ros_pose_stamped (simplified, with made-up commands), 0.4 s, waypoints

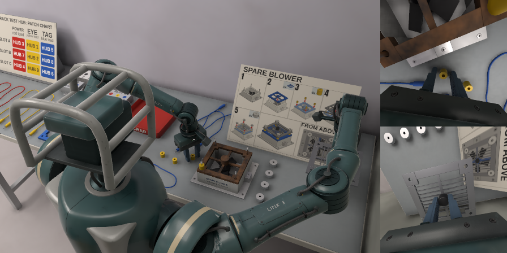R 608 -335 144, 1 1 -100, 97 22 1, 22. L 453 125 15, 1 0 -100, -93 38 -1, 32. Base. Camera -224 -486 968, 56 50 -66, 62 -78 -7
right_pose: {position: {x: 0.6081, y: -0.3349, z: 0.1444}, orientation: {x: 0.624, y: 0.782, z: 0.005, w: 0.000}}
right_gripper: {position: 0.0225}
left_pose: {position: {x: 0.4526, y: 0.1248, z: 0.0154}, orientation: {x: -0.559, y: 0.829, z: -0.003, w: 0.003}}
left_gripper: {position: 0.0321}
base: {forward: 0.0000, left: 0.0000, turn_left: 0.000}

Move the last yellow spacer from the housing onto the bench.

right_pose: {position: {x: 0.6076, y: -0.3353, z: 0.1452}, orientation: {x: 0.624, y: 0.781, z: 0.006, w: -0.005}}
right_gripper: {position: 0.0136}
left_pose: {position: {x: 0.4521, y: 0.1244, z: 0.0292}, orientation: {x: -0.557, y: 0.830, z: -0.004, w: 0.004}}
left_gripper: {position: 0.0330}
base: {forward: -0.0005, left: -0.0002, turn_left: 0.000}
